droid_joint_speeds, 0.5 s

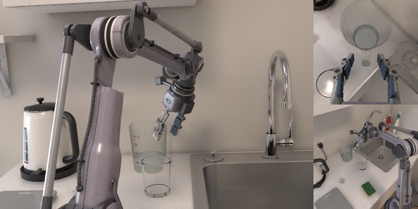R joints 22 20 106 27 79 111, 531 -100 137, 34 34 -88, 70 -72 0, 58. Camera -575 -153 430, 98 7 -19, 6 -100 -5

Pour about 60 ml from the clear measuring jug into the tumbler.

[-0.07, 0.13, 0.19, -0.01, -0.03, 0.06, 0.46]
